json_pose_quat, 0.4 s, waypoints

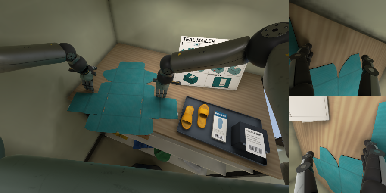R 651 -47 886, 53 -1 -85, -85 0 -53, 126, tips 0 -76 145, 23 76 146, 0 75 146, -23 73 147. L 663 414 880, 41 15 -90, 91 -8 41, 126, tips 0 76 145, 23 -74 146, 0 -74 146, -23 -85 142. Base. Head 6 54. Camera 127 9 1479, 58 6 -82, 10 -99 0
{"right": {"position": [0.651, -0.047, 0.886], "rotation": [0.191, -0.678, 0.681, -0.200], "gripper": 0.126, "thumb": [0.000, -0.076, 0.145], "index": [0.023, 0.076, 0.146], "middle": [0.000, 0.075, 0.146], "ring": [-0.023, 0.073, 0.147]}, "left": {"position": [0.663, 0.414, 0.880], "rotation": [0.092, 0.707, 0.670, 0.206], "gripper": 0.126, "thumb": [0.000, 0.076, 0.145], "index": [0.023, -0.074, 0.146], "middle": [0.000, -0.074, 0.146], "ring": [-0.023, -0.085, 0.142]}, "base": [0.000, 0.000, 0.000], "head": [0.100, 0.951]}

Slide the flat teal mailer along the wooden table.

{"right": {"position": [0.639, -0.032, 0.878], "rotation": [0.203, -0.698, 0.658, -0.196], "thumb": [0.000, -0.075, 0.145], "index": [0.023, 0.078, 0.145], "middle": [0.000, 0.080, 0.144], "ring": [-0.023, 0.081, 0.143]}, "left": {"position": [0.623, 0.431, 0.875], "rotation": [0.056, 0.686, 0.702, 0.183], "index": [0.023, -0.074, 0.147], "middle": [0.000, -0.074, 0.147], "ring": [-0.023, -0.075, 0.146]}, "base": [0.000, 0.000, -0.001], "head": [0.098, 0.950]}
